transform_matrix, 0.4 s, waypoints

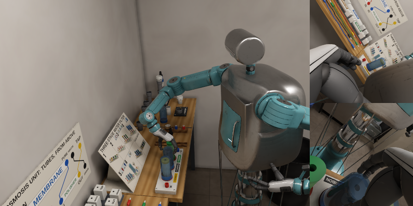R 407 -167 149, 0 0 -100, -80 59 0, 65, tips 15 7 125, 24 87 126, 7 86 125. L 63 202 218, 24 -97 3, -91 -22 34, 96, tips 15 12 123, 21 -106 124, 4 -106 125. Base. Camera 588 1044 1017, -10 -90 -42, -98 15 -9
right matrix: -0.594 -0.804 0.001 0.407 -0.804 0.594 0.004 -0.167 -0.004 0.002 -1.000 0.149; gripper: 0.065; thumb: 0.015 0.007 0.125; index: 0.024 0.087 0.126; middle: 0.007 0.086 0.125
left matrix: 0.326 -0.913 0.244 0.063 0.110 -0.219 -0.969 0.202 0.939 0.343 0.029 0.218; gripper: 0.096; thumb: 0.015 0.012 0.123; index: 0.021 -0.106 0.124; middle: 0.004 -0.106 0.125
base: 0.000 0.000 0.000

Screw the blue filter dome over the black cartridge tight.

right matrix: 0.192 -0.981 0.007 0.408 -0.981 -0.192 -0.002 -0.168 0.003 -0.006 -1.000 0.145; middle: 0.007 0.087 0.126
left matrix: 0.326 -0.914 0.244 0.063 0.111 -0.219 -0.969 0.203 0.939 0.343 0.030 0.218
